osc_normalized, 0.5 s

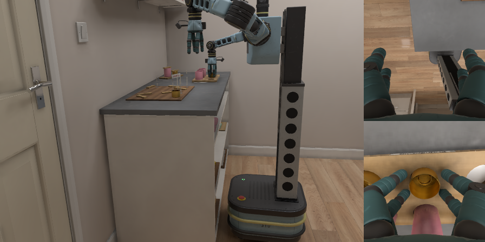R 403 -619 859, 0 0 -100, 0 100 0, 50, tips 19 -33 131, 19 33 131, -19 33 131, -19 -33 132. L 350 289 1095, 0 0 -100, 0 -100 0, 112, tips 19 66 131, 19 -66 131, -19 -66 131, -19 66 131. Base. Camera 67 1744 1171, 23 -93 -27, -97 -23 -4

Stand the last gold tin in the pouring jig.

[0.002, 0.002, 0.420, 0.002, -0.001, 0.007, 0.10, 0.000, 0.000, 0.000, 0.000, 0.000, 0.000, 0.000, 0.000, 0.000, 0.000, 0.000, 0.000, 0.000, 0.000, 0.000, 0.000, 0.000, 0.000, -1.00, 0.000, 0.000, 0.000, 0.000, 0.000, 0.000, 0.000, 0.000, 0.000, 0.000, 0.000, 0.000, 0.000, 0.000, 0.000]
